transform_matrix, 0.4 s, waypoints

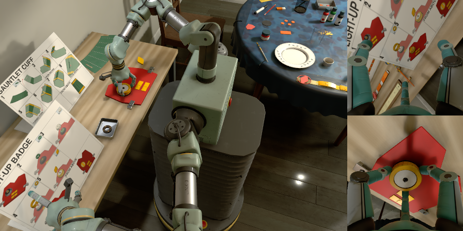R 462 -139 832, 0 0 -100, 29 -96 0, 65, tips 0 -40 144, 35 21 144, -35 21 144. L 370 535 986, 71 -23 -66, -49 -84 -24, 142, tips 0 82 147, 71 -41 147, -71 -41 147. Base. Camera -113 730 1876, 21 -59 -78, -95 -32 -1
right matrix: 0.958 0.287 0.001 0.462 0.287 -0.958 0.000 -0.139 0.001 0.000 -1.000 0.832; gripper: 0.065; thumb: 0.000 -0.040 0.144; index: 0.035 0.021 0.144; middle: -0.035 0.021 0.144
left matrix: 0.502 -0.487 0.715 0.370 -0.493 -0.840 -0.225 0.535 0.710 -0.239 -0.662 0.986; gripper: 0.142; thumb: 0.000 0.082 0.147; index: 0.071 -0.041 0.147; middle: -0.071 -0.041 0.147
base: 0.000 0.000 0.000

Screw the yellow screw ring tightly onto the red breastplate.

right matrix: 0.967 0.254 0.000 0.463 0.254 -0.967 -0.001 -0.138 0.000 0.001 -1.000 0.833; gripper: 0.074; thumb: 0.000 -0.044 0.147; index: 0.038 0.022 0.147; middle: -0.039 0.023 0.146
left matrix: 0.502 -0.486 0.716 0.370 -0.493 -0.840 -0.225 0.536 0.711 -0.240 -0.661 0.986
